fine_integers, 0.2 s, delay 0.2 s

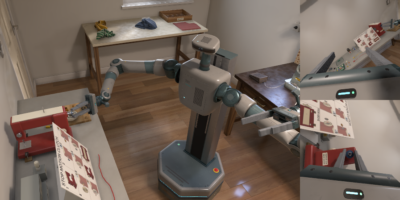R 772 -388 206, 97 18 15, -10 -26 96, 33. L 488 508 513, 81 -55 -22, -59 -70 -40, 128. Base. Camera 1283 722 1149, -58 -56 -59, -71 71 3
77209,-38770,20555,11871,11286,16007,3268,48779,50847,51345,20648,-11618,18939,12800,0,0,0

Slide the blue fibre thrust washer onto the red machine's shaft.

78285,-39238,20527,12577,7945,18901,2269,48767,50859,51337,20642,-11622,18955,12800,-16,-12,3
